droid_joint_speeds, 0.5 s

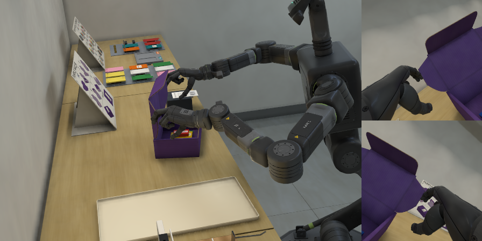R joints 83 64 -78 116 7 -35 83, 619 -212 953, 67 26 -70, 70 12 71, 67, tips 15 6 124, 21 87 125, 6 88 126, -10 40 66, -22 39 59. L joints 72 56 -65 117 8 -44 75, 618 166 951, 67 -26 -70, -70 11 -71, 68, tips 15 -5 125, 21 -88 125, 6 -88 125, -10 -40 66, -22 -40 59. Torso joints 183. Base. Camera 381 1759 1643, 10 -92 -38, -99 -8 -8

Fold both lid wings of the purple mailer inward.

[0.68, -0.05, -0.47, -0.10, 1.48, 0.17, -0.98, 0.30, 0.000, 0.000, 0.000, 0.005, 0.000, -0.001, 0.000, 0.000, 0.000, 0.000, 0.000, 0.000, 0.000, 0.000, 0.000, 0.56, 0.00, -0.32, -0.10, 1.23, 0.08, -0.66, 0.29, 0.000, 0.000, 0.000, 0.003, -0.001, 0.000, 0.000, 0.000, 0.000, 0.000, 0.000, 0.000, 0.000, 0.000, 0.000, 0.003, 0.000, 0.000, 0.000]
